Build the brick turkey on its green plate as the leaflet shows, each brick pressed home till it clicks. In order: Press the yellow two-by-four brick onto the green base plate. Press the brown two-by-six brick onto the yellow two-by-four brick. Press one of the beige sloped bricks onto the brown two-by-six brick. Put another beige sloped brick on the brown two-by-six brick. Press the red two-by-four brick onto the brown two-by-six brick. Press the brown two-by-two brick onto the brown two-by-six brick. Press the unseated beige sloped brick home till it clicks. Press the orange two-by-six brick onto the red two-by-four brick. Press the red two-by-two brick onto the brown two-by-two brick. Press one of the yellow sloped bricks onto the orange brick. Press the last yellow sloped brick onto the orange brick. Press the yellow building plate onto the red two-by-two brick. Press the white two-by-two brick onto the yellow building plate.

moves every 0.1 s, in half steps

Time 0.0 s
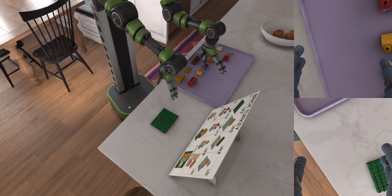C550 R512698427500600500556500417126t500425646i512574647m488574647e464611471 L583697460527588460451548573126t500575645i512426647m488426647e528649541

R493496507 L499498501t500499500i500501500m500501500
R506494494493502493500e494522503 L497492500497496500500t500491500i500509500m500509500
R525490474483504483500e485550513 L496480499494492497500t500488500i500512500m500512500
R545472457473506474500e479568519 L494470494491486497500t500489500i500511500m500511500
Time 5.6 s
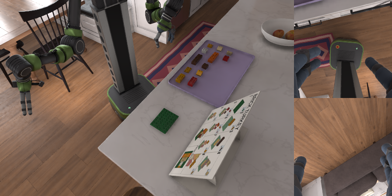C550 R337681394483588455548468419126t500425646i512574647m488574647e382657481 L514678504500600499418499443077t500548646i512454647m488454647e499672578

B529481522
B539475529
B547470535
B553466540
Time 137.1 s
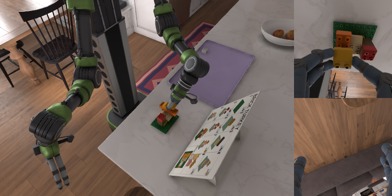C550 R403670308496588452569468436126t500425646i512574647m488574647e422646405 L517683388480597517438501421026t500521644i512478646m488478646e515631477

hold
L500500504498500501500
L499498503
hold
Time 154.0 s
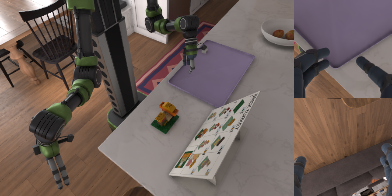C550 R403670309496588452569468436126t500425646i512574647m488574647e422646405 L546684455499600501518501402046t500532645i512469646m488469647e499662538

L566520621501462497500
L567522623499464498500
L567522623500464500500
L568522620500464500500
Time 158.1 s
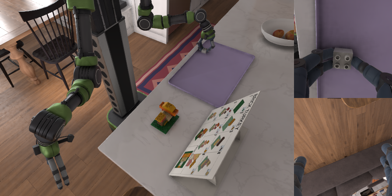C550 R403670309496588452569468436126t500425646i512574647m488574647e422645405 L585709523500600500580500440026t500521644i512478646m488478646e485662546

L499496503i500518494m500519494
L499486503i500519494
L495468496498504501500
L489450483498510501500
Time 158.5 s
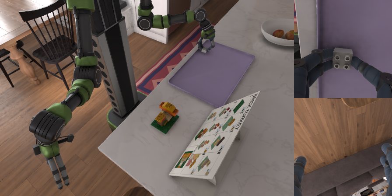C550 R403670309496588452569468436126t500425646i512574647m488574647e422645405 L584707522500600500580500440026t500520644i512478646m488478646e486662546

L475440459500520500500
L459440429500528500500
L443448404500534500500
L435458390498536501500
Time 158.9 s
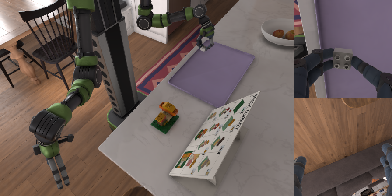C550 R403670309496588452569468436126t500425646i512574647m488574647e422645405 L579697512500600500571500429026t500520644i512478646m488478646e485662547

L433466386498538501500
L432470385498538501500
L432474385498538501500
L431474383498538501500
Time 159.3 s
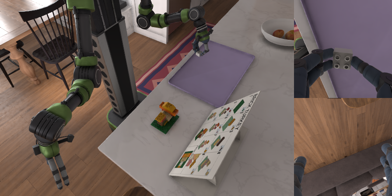C550 R403670309496588452569468436126t500425646i512574647m488574647e422645405 L567692492501600501553500415026t500520644i512478646m488478646e487662549

L431476383498536501500
L431476383498536501500
L431476383498536501500
L431474383498538501500
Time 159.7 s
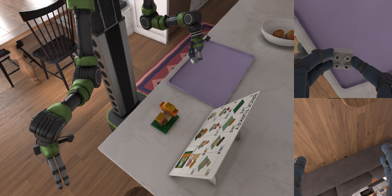C550 R403670309496588452569468436126t500425646i512574647m488574647e422645405 L557688474501600501536500407026t500520644i512478646m488478646e493662546

L431474383498538501500
L431474383499538503500
L433474382499538503500
L433474382499538503500t500481493i500519493m500519493
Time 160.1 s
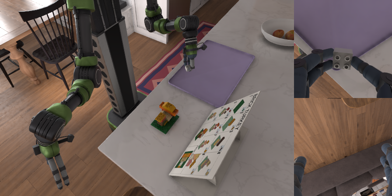C550 R403670309496588452569468436126t500425646i512574647m488574647e422646405 L545684454501600501515501401026t500520644i512478646m488478646e500662536

L432474385498538501500
L432474385498536501500
L432474385498536501500
L432476384498536501500
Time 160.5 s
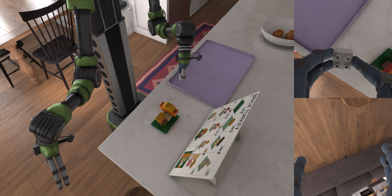C550 R403670309496588452569468436126t500425646i512574647m488574647e422646405 L532679430500600501490501401026t500521644i512478646m488478646e504659521

L432478385498536501500
L432482385498538501500
L431484383498538501500
L431488383498538501500
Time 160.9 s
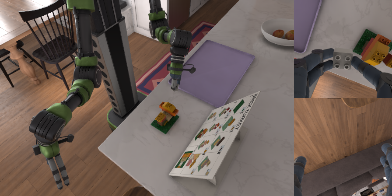C550 R403670308496588452569468436126t500425646i512574647m488574647e422646405 L520676410500600501468501405026t500521644i512478646m488478646e506653504

L431492383498536501500
L431498383498536501500
L436506392498534501500
L444518406498532501500
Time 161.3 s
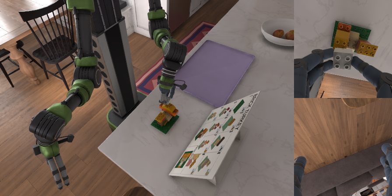C550 R403670308496588452569468436126t500425646i512574647m488574647e422646405 L508676389500600501448501414026t500521644i512478646m488478646e504642487

L458528432496524502500
L476534461496516500500
L492530486
hold
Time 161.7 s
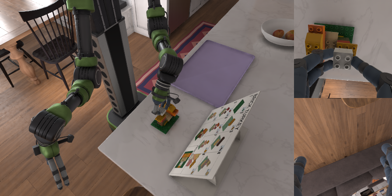C550 R403670308496588452569468436126t500425646i512574647m488574647e422646405 L503681379500600500439500421026t500521644i512478646m488478646e503636479

L500508504
L500502504500500500500
L499500503
hold
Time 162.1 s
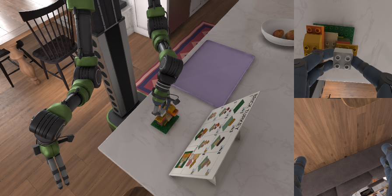C550 R403670309496588452569468436126t500425646i512574647m488574647e422646405 L503682380500600500439500421026t500521644i512478646m488478646e503636479

hold
L499508503502500499500
L499518503505500497500
L499522503
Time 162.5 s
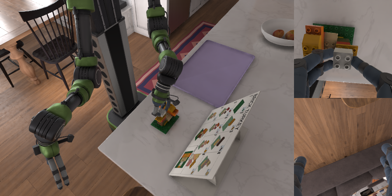C550 R403670309496588452569468436126t500425646i512574647m488574647e422646405 L503684379501600501439501421026t500521644i512478646m488478646e503635479

L499518503
L499510503
hold
hold
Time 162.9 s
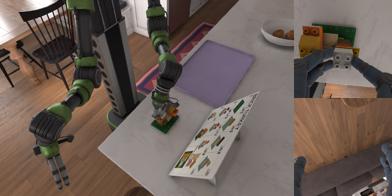C550 R403670308496588452569468436126t500425646i512574647m488574647e422646405 L503687379502600503439503421026t500521644i512478646m488478646e503635478

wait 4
L498496505
hold
hold
L499498503
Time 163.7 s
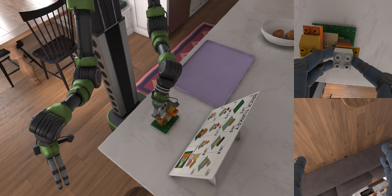C550 R403670309496588452569468436126t500425646i512574647m488574647e422646405 L503686380502600503439503421026t500521644i512478646m488478646e503635478

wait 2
L499502503
L500506504
L500512504
L500518504
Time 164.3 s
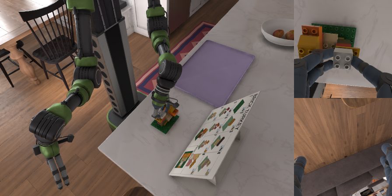C550 R403670309496588452569468436126t500425646i512574647m488574647e422646405 L503687379502600502438503421026t500521644i512478646m488478646e503635478

L499518503
L499520503502500499500
hold
hold
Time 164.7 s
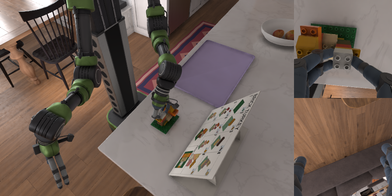C550 R403670309496588452569468436126t500425646i512574647m488574647e422646405 L503688379502600502439503421026t500521644i512478646m488478646e503634478

L500506504t500482494m500519493
L500500504
L500498504
hold
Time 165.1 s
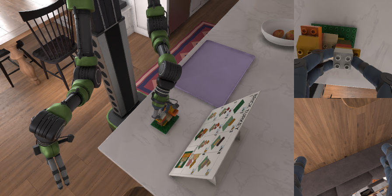C550 R403670308496588452569468436126t500425646i512574647m488574647e423646405 L503688379502600503438504421026t500521644i512478646m488478646e503635478

hold
hold
L500498504t500490497i500510497m500510497
L500496504t500499500i500499500m500500501
L500488504t500501500i500498500m500498500
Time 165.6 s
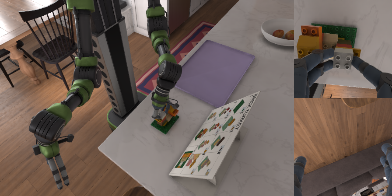C550 R403670309496588452569468436126t500425646i512574647m488574647e422646405 L503688379502600503438504421027t500522645i512478646m488478646e503635478

L500480504t500502500i500497500m500497500
L499466503t500503500i500497500m500497499
L499452503t500509500i500493500m500493500
L501434506t500510500i500492500m500492500
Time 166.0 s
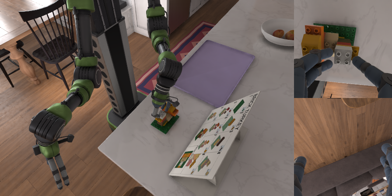C550 R403670308496588452569468436126t500425646i512574647m488574647e422646405 L503684379502600503438504421036t500526645i512474646m488474646e503635478

L504422511
L517412534
L529414562
L546436591
